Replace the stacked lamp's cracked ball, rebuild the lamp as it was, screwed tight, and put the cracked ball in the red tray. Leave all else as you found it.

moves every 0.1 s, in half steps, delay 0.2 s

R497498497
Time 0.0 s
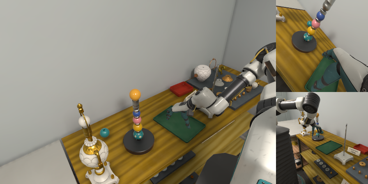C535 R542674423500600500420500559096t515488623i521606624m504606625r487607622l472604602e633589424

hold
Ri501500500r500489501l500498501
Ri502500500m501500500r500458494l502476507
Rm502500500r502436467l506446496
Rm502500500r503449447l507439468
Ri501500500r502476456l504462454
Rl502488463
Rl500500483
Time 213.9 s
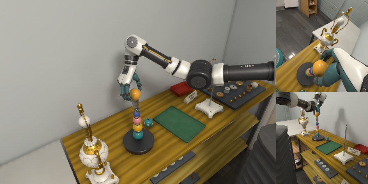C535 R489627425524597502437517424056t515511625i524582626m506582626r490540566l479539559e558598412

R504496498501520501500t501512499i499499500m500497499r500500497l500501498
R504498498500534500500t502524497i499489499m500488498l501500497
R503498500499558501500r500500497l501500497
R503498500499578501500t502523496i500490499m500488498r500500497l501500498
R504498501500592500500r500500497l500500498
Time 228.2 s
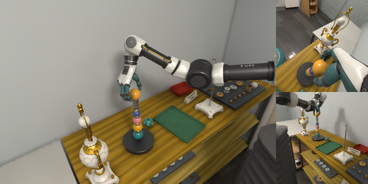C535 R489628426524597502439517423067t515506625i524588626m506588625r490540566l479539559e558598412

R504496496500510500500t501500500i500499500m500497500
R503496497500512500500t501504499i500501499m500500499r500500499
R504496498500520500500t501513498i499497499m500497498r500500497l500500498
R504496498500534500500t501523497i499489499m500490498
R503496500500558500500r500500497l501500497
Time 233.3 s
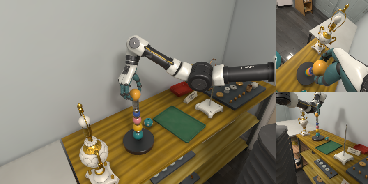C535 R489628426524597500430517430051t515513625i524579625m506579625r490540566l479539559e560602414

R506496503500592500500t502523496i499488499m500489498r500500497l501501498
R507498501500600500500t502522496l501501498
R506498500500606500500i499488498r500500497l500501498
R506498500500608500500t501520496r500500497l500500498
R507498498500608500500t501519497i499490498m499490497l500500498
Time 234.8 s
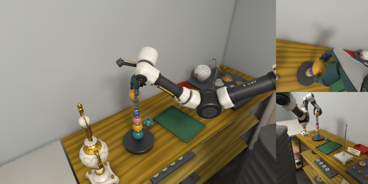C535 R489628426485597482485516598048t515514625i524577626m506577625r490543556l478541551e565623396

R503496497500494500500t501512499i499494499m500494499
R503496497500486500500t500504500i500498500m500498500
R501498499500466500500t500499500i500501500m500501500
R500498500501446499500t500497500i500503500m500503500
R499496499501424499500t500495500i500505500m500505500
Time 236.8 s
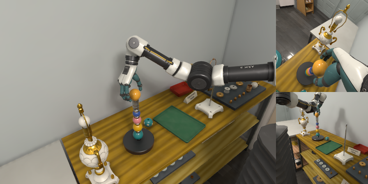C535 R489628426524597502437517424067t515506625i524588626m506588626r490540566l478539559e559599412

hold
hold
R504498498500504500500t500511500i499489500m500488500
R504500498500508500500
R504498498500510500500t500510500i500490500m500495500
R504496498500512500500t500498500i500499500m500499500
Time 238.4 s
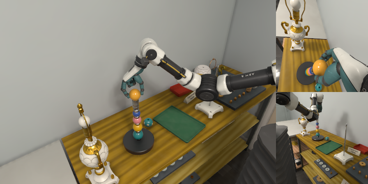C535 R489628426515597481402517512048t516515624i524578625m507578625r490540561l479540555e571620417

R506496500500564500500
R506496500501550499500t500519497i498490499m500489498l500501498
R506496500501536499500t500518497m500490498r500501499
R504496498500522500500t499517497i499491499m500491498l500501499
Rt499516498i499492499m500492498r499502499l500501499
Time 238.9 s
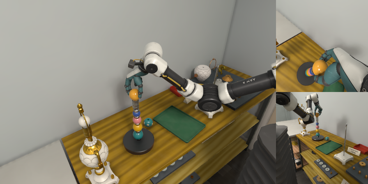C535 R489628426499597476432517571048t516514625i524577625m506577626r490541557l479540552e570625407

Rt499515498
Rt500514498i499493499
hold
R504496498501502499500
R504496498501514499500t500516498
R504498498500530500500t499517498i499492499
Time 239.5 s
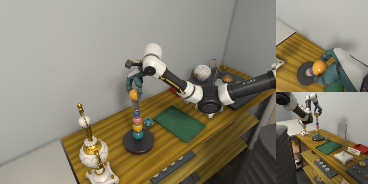C535 R489628426496597476440517578049t516514624i524577625m507577626r490543556l478542551e570625405

R507498498500548500500
R507500498500560500500
R506500497500554500500
R506500497500538500500
R506500497500522500500
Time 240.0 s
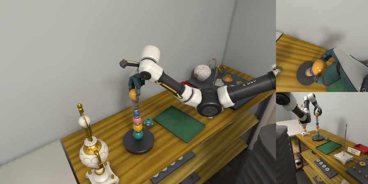C535 R489628426488597479469517594048t516513625i524577625m507577625r490543556l478542551e567624399

R504500498
hold
hold
R504500498501494499500t500508499i499497499m500496499
R504500498501484499500t500501500i500500501m500499500
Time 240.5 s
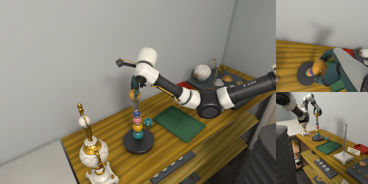C535 R489628426484597481488517598048t516513625i524577625m507577625r490543556l478542551e565623396

R503500500500466500500t500498500i500502500m500502500
R500500500500444500500t499496500i500504500m500505500
R499498499500422500500t499492500i500511500m500512500r500499502l500499501
R497494497500406500500t499493500i500509500m500509500r501497503l501498505
R497494497500398500500t499497500r500498506l500499504
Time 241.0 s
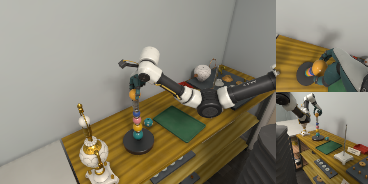C535 R490629427490597479465517592053t516511625i524579626m507579625r490543556l478542551e567625400

R497494494500398500500r500499504l501498504
R497494494500396500500r500500503l501499504
R497494494499396501500r500500502l501499504
R498492493499396501500r500500502
R500492492499400501500r500500502
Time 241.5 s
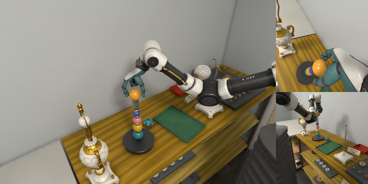C535 R489629426512597480406518528067t515505625i524588626m507588625r490540562l479539556e572621415

R498492493499410501500r500500502
R501494493500422500500r500500502l500500501
R503494494500436500500
R503496494500450500500
R504496496501466501500
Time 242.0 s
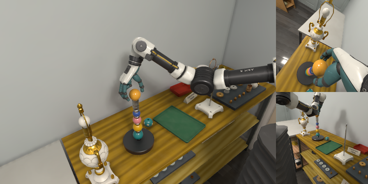C535 R489628426524597495419518445067t515505625i524588626m507588625r490540565l479539559e563607415

R504494496500478503500
R506494497500488500500
R506496497500496500500
hold
hold
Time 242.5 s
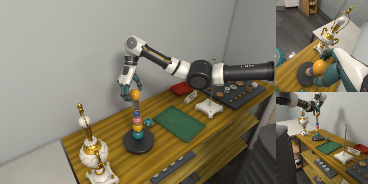C535 R489628426524597502439517423067t515505625i524588626m507588625r490540566l478539560e558598412

R503496500500506500500t500505500i499495500m499494500
R503494500500510500500t500511500i499489500m499489500
R504494498500510500500t500511500i500489500
R503496497500510500500t500504500i500495500
R504498498500510500500t500499500m500499500
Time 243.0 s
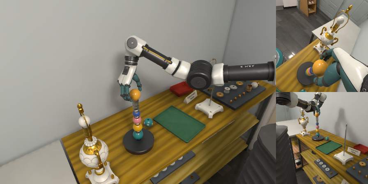C535 R489628426525597501436517425058t515510625i524583626m506582626r490540566l478539560e559599413

R504498498501514501500t501509499i499496499m500495499r500500499l500501499
R504498498501528501500t502520497i499491499m500491498r500500497l501500497
R504498501500544500500t502526495i499488498m500488496
R504500501500566500500r500500497l501501497
R504500501500582500500t502525495i499486498m500486497r500500497l501501497
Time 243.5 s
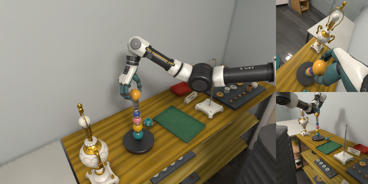C535 R489628426524597498426517435049t515514624i524578625m506577625r490540565l478539559e561604414

R504500501500574500500t501524495m500488497
R504500501500554500500t501522496i499488498r500500497l500500498
R504500498500530500500t501520496m500489497l500500498
Rt501518497i498490499m500490498r500501497l500500498
Rt502517497m500491498l500501498
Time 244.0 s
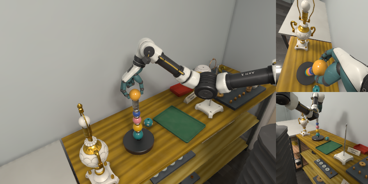C535 R489628426518597485402517490047t515515624i524577625m506577625r490540560l479540555e570616418

Rt502516498i499491499
R504500498500502500500m500492498r499501499l500501499
R504500498500516500500t501515498i499492499l500501499
R504500498501536499500r500501499
R506500500501558499500r500501499
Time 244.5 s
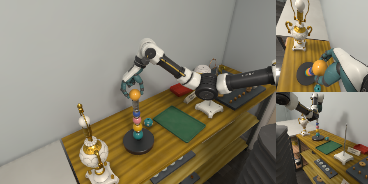C535 R489628426517597483401517495048t515514624i524577625m506577625r490541557l478541552e571617418

R506500500500570500500
R506500500500564500500
R506500500500548500500
R504500498501526499500t501517498i499491499r500501500
hold
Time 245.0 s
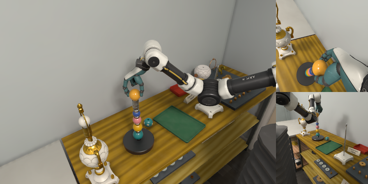C535 R489628426507597477411516543048t515514624i524577625m506577625r490542556l478542551e572623414

hold
R504500498499518499500
R504500498499538499500
R506500497501558499500t502516498i499492499
R507500498501570499500
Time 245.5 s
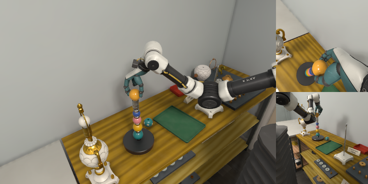C535 R489628426503597476420517557048t515514624i524577625m506577625r490543556l478542551e572624411

R506500497501564499500
R506500497501548499500
R504500498501528499500
hold
hold
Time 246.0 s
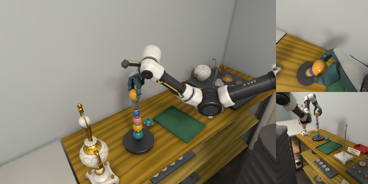C535 R489628426490597478460517590048t515514624i524577625m507577625r490543556l478542551e568625401

R501500499500494497500t502512499i499494499m500495499
R501500499500484497500t501504500i500498500m500498500
R501500499500464500500t500499500i500501500m500501500
R499498499500442500500t499497500i500503500m500504500
R497498497501418499500t498496500i500505500m500506500
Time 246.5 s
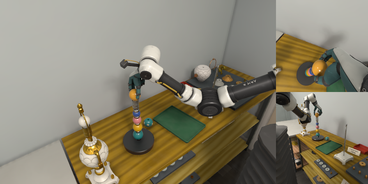C535 R489628426491597478460517590049t516513625i524577625m507576625r490543556l478542551e568625401

R497496497500400500500t498491500i500511500m500511500r500499502l500499501
R498492496500390500500t499493500i500508500m500508500r500498506l501498505
R500492494500390500500t500498500r500499504l500499504
R498492493499392501500r500499503l500499503
R498494493499396501500r500500502l500500502
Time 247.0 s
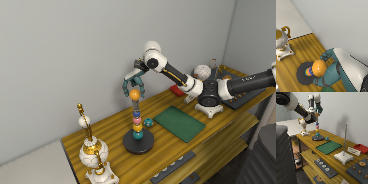C535 R489629427510597478408518535067t515505625i524587626m507587625r490542558l478540553e572622414

R498492493499404501500
R500492494499416501500r500500502
R503494494501430501500r500500502l500500502
R504496493501446501500r500500502
R504496496501462501500r500500502
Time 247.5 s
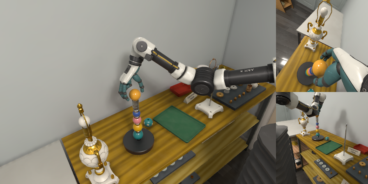C535 R489628426524597494417517447067t515506625i524588625m507588625r490541563l478540557e563607416

R504494498501476501500l501500501
R503494497500488500500r500499501
Rr500499501
Rl500499501
hold
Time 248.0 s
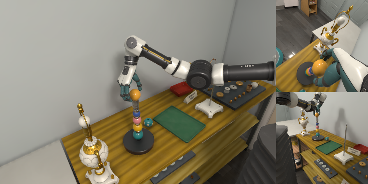C535 R489628426524597502439517423067t515506625i524588625m507588625r490541565l479540559e558598412

R506498497t500504500i499496500m500495500
R508498497500502500500t500511500i499488500m500488500
R508496497500506500500m500489500
R506496497500508500500t500504500i500498500m500498500l500500499
R504496498500510503500t501512498i500496499m500495498r500500498l501501498
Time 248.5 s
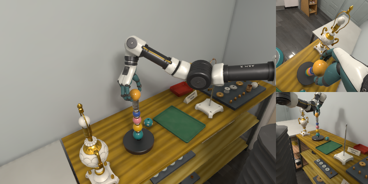C535 R489628426525597502438517424053t515512625i523580626m507580625r490540566l478539560e558599412

R504496498500512503500t502522496i499491499m499490497r500500497l501500497
R503496497500514500500t502525495i499489498m499488497l501501497
R503496497500526500500t503526495i499486498m499485497r500500497
R501498499500542500500i499486498r500500497l501500498
R503498503500564500500t504525495r500500497l500500498
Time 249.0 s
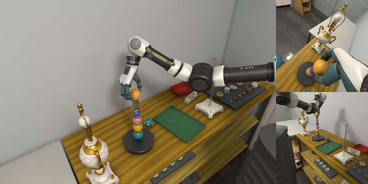C535 R489628426524597499429517432048t514516624i524578625m506579625r490540563l479539557e561603414

R504500504500582500500t504523495i498489498m500488497r500500497l500500498
R506500503500576500500t504521497i498491499m500489498r500500497l500500498
R504500501500556500500t504518497i499492499m500490498l500501498
R504500501500532500500t504516498i499492499m499491498r500501498l500501498
Rt504515498
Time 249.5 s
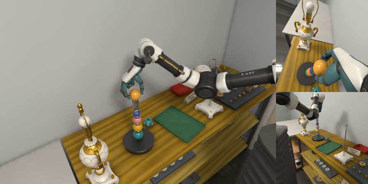C535 R489628426519597485403516484048t514516624i524578625m507579625r491540559l479540553e569615418

R503500500t504514498i498493499m499491498l500501499
Rr499501499l500501499
R503500500501504499500m500492498
R504500501501518499500t505515498m500491498r499501499
R504500501500534500500t505517498i498492499r500502499
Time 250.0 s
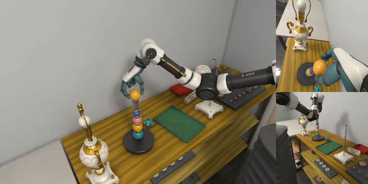C535 R489628426517597484402516493048t514515624i524578625m506578625r490541557l478541551e571618418

R506500503500556500500m499490498
R507500501500572497500t504518497i498491499
R507500501500568497500
R507500501501552499500
R507500501501530499500
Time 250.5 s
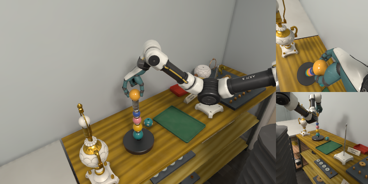C535 R489629426508597477408517536048t514515624i524578625m507578625r490543556l478542551e573622415

Rt505517498
hold
hold
R506500500501522499500
R507500501501540499500t506516498i498492499m499491498
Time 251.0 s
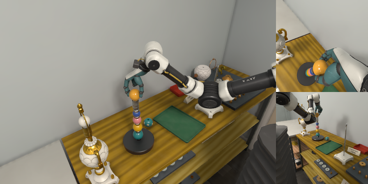C535 R489629426504597476416516552048t514515624i524578625m507578625r490543556l478542551e572624412

R507500501500542497500
R507500501500534497500
R507500501501520499500
hold
R506500500500504497500
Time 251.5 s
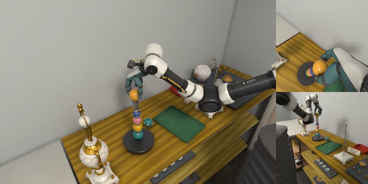C535 R489629426497597476434516573048t515515624i524578625m506578625r490543556l478542551e571626407

hold
R506500500500506497500
R506500500501522499500
R508500500501538499500
R507498498500540497500
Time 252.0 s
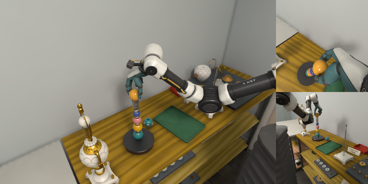C535 R489629426496597475437517576048t515515624i524578625m506578625r490543556l478542551e571626406

R507498498500534497500
R507498498500522497500t505514498
Rt506514498i498493499m500492498
hold
hold
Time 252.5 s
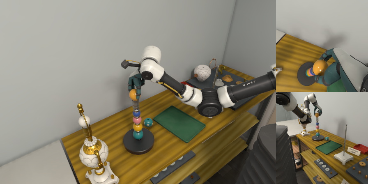C535 R489629426490597477459517590047t514515624i524578625m506578625r490543556l478542551e568626401

Rt503507499i499496499m499496499
R507496498t499500500i500499500m499500500
R507494498t500498500i500502500m500502500
R504492498501500499500t500496500i500504500m500504500
R504486498501492499500t500490500i499510500m500510500r500499502l500499501
R503480497500480500500t500485500i499515500m500513500r500497503l500499503
R500470497500464500500t500489500i499511500r500498506l500499503
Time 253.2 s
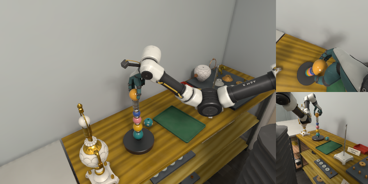C535 R490628426490597478460517590053t515513624i525581625m507581625r490543556l478542551e568625401

R499464499500452500500i499505500m500505500r500499504l501498506
R503466500500452500500t501500500l500500503
R507476501501458499500i500499500r500500502l500500503
R517502508503472500500r500500502l500500502
R526528516506488500500r500500502
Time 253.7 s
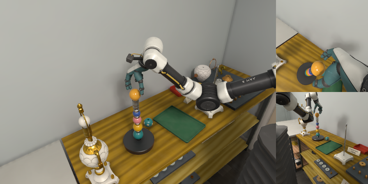C535 R490622427498597476433517572079t515500624i523594626m507594626r490541562l478539557e568622407

R536556523507498501500r500500502
R544572529510502501500r500500502l501500501
R549582532510506501500r500500502
R549582532510506501500
R547584532510506501500
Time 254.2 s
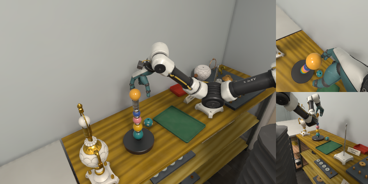C535 R497632432501598482424513564078t515501625i524593626m507594626r490540565l478539559e580629417

R547582532511506500500
R542584534511506500500
R535586535510504501500
R521588539508504500500
R506588538508504500500
